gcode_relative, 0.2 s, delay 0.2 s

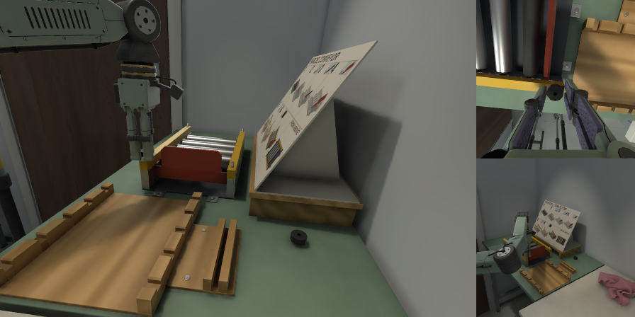R 680 24 90, 1 -1 -100, 16 -99 1, 32. Base. Camera 932 -431 268, -10 93 -36, 99 13 7

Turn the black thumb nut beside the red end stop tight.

G91 G1 X0.3 Y0.1 Z0.0 A0.0 B-0.1 C23.1 S32.0
